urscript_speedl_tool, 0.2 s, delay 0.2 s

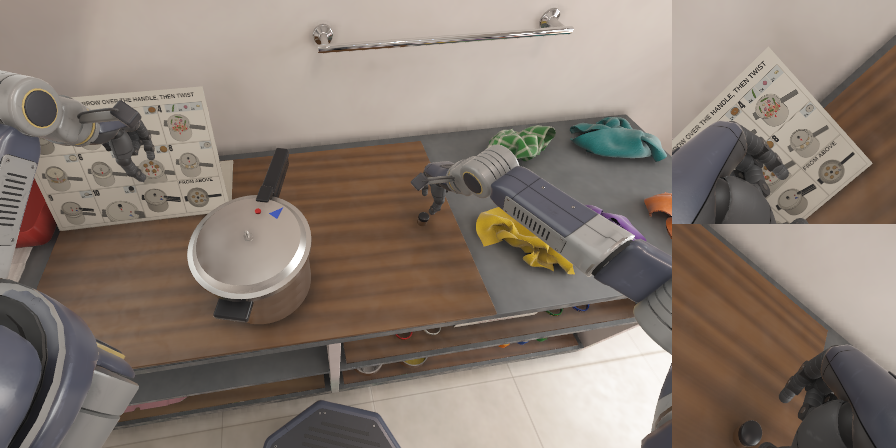R 219 593 489, 0 100 0, -15 0 99, 25, tips 15 20 125, 15 75 126, 6 44 74, -10 40 66, -21 39 60. L -355 430 441, 1 100 0, 2 0 -100, 24, tips 15 -20 124, 15 -74 125, 6 -43 74, -10 -40 66, -21 -39 60. Base. Head 12 54. Camera 693, 0 82 58, 100 0 0

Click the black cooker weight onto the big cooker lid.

speedl(in_tool([0.000, 0.000, 0.000, 0.00, 0.00, 0.00]), a=5) # right
rq_move(189) # right
set_thumb([0.000, 0.000, 0.000]) # right
set_index([0.000, 0.000, 0.000]) # right
set_middle([0.000, 0.000, 0.000]) # right
set_ring([0.000, 0.000, 0.000]) # right
set_little([0.000, 0.000, 0.000]) # right
speedl(in_tool([-0.015, -0.001, 0.007, 0.00, -0.02, -0.13]), a=5) # left
rq_move(192) # left
set_thumb([0.000, 0.000, 0.000]) # left
set_index([0.000, 0.000, 0.000]) # left
set_middle([0.000, 0.000, 0.000]) # left
set_ring([0.000, 0.000, 0.000]) # left
set_little([0.000, 0.000, 0.000]) # left
set_base([0.000, 0.000, 0.00])
set_head([0.00, 0.00])
